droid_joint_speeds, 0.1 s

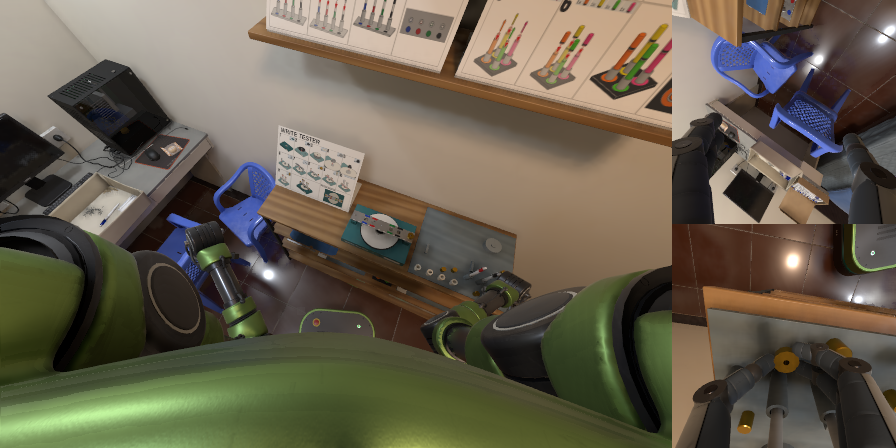R joints 59 3 73 -29 -44 -126, 292 -620 25, 9 -1 -100, 9 100 0, 18, tips 0 -17 144, 12 17 145, -12 18 146. L joints 35 -17 124 -26 -106 -32, 327 461 215, 42 39 -82, -90 5 -44, 126, tips 0 75 145, 12 -74 147, -12 -74 147. Torso joints 816. Base. Camera 94 4 981, 44 4 -90, 8 -100 0

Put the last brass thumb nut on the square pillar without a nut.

[0.00, -0.02, 0.06, 0.02, -0.03, -0.02, 0.98, 0.000, -0.021, 0.014, 0.000, 0.013, 0.006, 0.000, 0.009, -0.001, 0.01, 0.01, 0.04, -0.01, -0.05, -0.03, 0.00, 0.000, 0.000, 0.000, 0.000, 0.000, 0.000, 0.000, 0.000, 0.000, 0.000, 0.000, 0.000, 0.00]
